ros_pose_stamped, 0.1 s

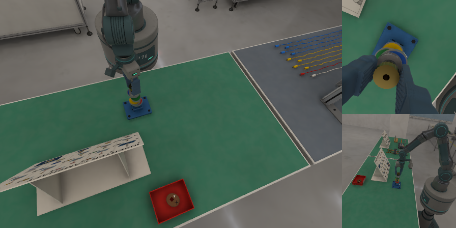R 410 -225 168, 0 0 -100, -100 10 0, 32. Base. Camera 828 -401 746, -33 34 -88, 62 78 7
pose: {position: {x: 0.4096, y: -0.2249, z: 0.1684}, orientation: {x: -0.673, y: 0.740, z: 0.001, w: 0.001}}
gripper: {position: 0.0324}
base: {forward: 0.0000, left: 0.0000, turn_left: 0.000}

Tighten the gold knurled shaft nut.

pose: {position: {x: 0.4088, y: -0.2229, z: 0.1681}, orientation: {x: -0.648, y: 0.762, z: 0.002, w: -0.003}}
gripper: {position: 0.0232}
base: {forward: 0.0002, left: 0.0000, turn_left: 0.000}
